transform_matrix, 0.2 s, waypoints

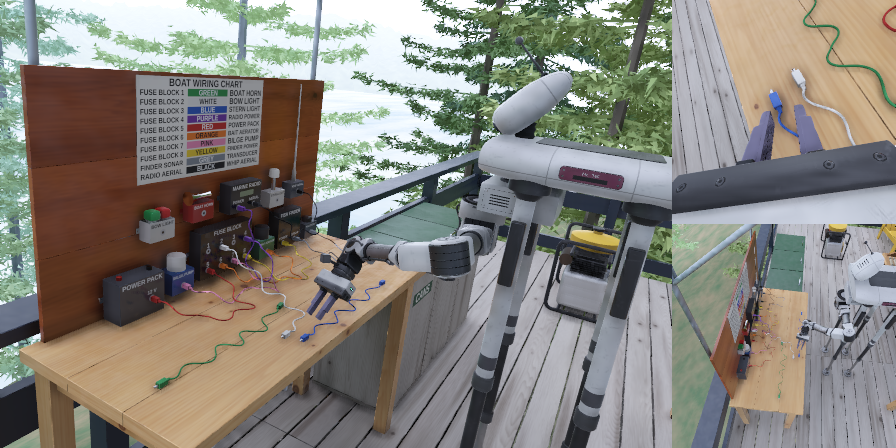R 568 353 62, 17 69 -70, 97 -24 0, 26. Base. Camera -51 1485 732, 44 -85 -30, -87 -49 11
matrix: 0.168 0.970 0.174 0.568 0.682 -0.242 0.690 0.353 0.712 0.003 -0.702 0.062; gripper: 0.026
base: 0.000 0.000 0.000

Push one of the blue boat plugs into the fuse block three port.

matrix: 0.132 0.982 0.138 0.567 0.689 -0.191 0.699 0.365 0.712 0.003 -0.702 0.057; gripper: 0.022
